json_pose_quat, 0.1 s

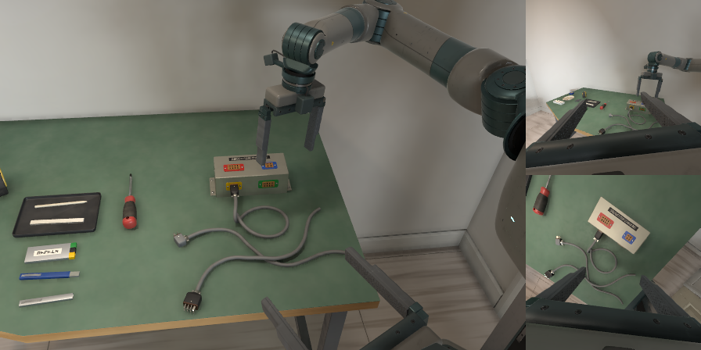R 451 -422 193, 9 8 -99, -92 -39 -11, 128. L 530 45 349, 35 -93 -8, -92 -36 13, 128. Camera 688 405 886, -16 -73 -67, -98 19 4
{"right": {"position": [0.451, -0.422, 0.193], "rotation": [0.059, -0.833, 0.550, -0.013], "gripper": 0.128}, "left": {"position": [0.530, 0.045, 0.349], "rotation": [0.420, 0.632, -0.377, 0.531], "gripper": 0.128}}

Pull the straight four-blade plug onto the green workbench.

{"right": {"position": [0.472, -0.397, 0.148], "rotation": [0.007, -0.808, 0.590, 0.010]}, "left": {"rotation": [0.421, 0.631, -0.377, 0.532]}}
